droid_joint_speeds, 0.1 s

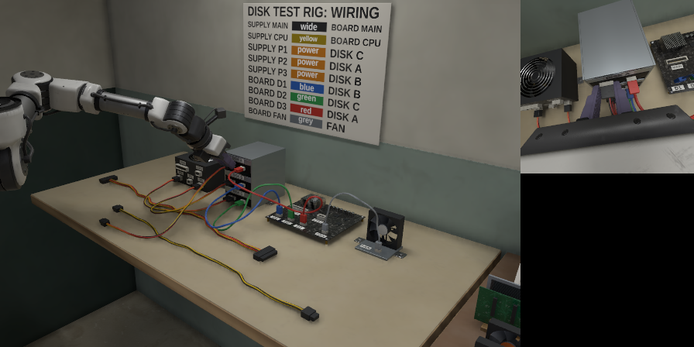R joints -63 101 96 117 -54 -60 107, 832 47 129, 71 5 -71, 7 -100 0, 24. Torso joints 651. Base. Camera 29 -907 549, 66 67 -34, 71 -70 0

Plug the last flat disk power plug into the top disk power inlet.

[0.00, 0.00, 0.00, 0.00, 0.00, 0.00, 0.00, 0.65, 0.000, 0.000, 0.000, 0.00]
